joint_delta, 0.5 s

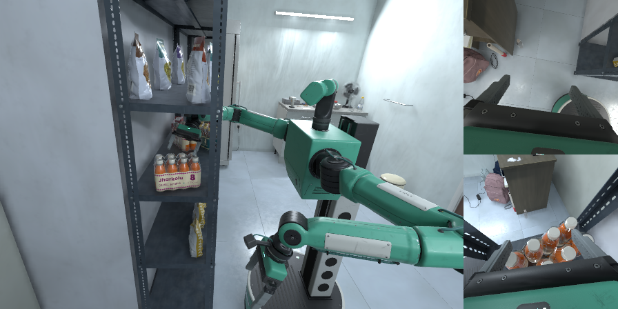R joints 97 37 -86 94 108 -51 -30, 669 -28 1112, 26 70 -66, 97 -18 19, 110. L joints 76 110 -82 129 -98 62 -158, 397 532 949, 39 0 -92, -1 -100 0, 110. Torso joints 594. Base. Camera 515 981 1518, -7 -92 -38, -100 5 6

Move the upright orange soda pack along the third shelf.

R568532411624233584902500 L500500499500499499500500 B500500500
